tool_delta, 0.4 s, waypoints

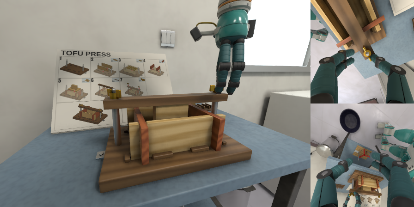R 346 2 -5, -20 97 15, -70 -3 -71, 44, tips 0 -31 145, 12 30 146, -12 30 146. L 162 29 290, 0 100 1, 31 -1 95, 38, tips 0 29 146, 12 -26 147, -12 -27 146. Base. Head 44 14. Camera 180, 0 25 97, 100 0 0

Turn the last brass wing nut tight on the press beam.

R500500500500500500501t500500500i500499500m500500500 L496466499500499499501t500499500i500500500m500500500 B500500500 E500500
